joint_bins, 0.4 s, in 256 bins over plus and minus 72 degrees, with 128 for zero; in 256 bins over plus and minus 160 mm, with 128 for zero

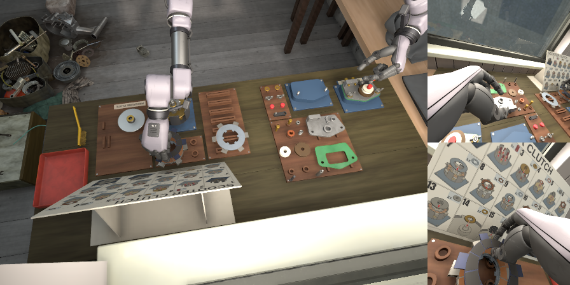R joints 5 17 65 6 -25 18, 513 -443 64, 18 -1 -98, 95 -27 17, 6, tips 14 31 124, 21 59 125, 5 45 63, -12 42 56, -28 40 51. L joints -20 26 110 72 -45 6, 377 220 183, 0 -78 -62, -100 0 0, 16, tips 15 -25 124, 22 -68 125, 5 -43 74, -11 -40 66, -27 -37 60. Torso joints 684. Base. Camera 831 -334 814, -41 6 -91, 15 99 0

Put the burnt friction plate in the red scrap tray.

128 129 128 130 128 126 0 128 128 128 128 128 128 128 128 128 128 128 128 128 128 128 128 128 128 128 128 128 44 128 128 128 128 128 128 128 128 128 128 128 128 128 128 128 128 130 96 128
